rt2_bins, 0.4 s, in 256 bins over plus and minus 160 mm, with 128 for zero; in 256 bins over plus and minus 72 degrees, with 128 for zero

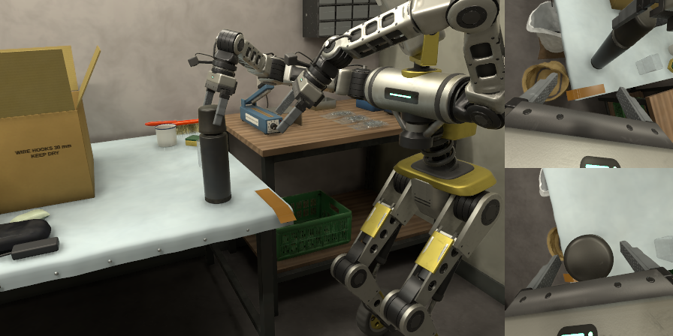R 571 -251 254, 34 -3 -94, -9 -100 0, 110. L 450 -71 265, 50 -42 -76, -49 -86 15, 110. Camera 974 788 500, -42 -84 -34, -88 46 -5

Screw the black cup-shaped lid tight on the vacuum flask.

0 127 128 132 131 155 128 0 146 100 100 120 110 115 0
